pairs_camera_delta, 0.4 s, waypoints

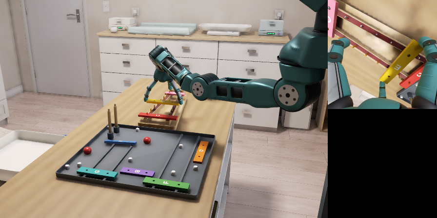R 8 -58 1539, 5 86 51, -25 51 -82, 148, tips 0 -87 149, 81 47 146, -81 47 147. Base. Camera 1366, 0 -93 -35

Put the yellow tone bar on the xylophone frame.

position x=+1 y=+5 z=+3 rotation rx=+0.1 ry=+0.0 rz=+0.0 thumb thumb_x=+0 thumb_y=+0 thumb_z=+0 index index_x=-9 index_y=-5 index_z=+5 middle middle_x=+9 middle_y=-5 middle_z=+4 | base forward=+0 left=+0 turn_left=+0.0
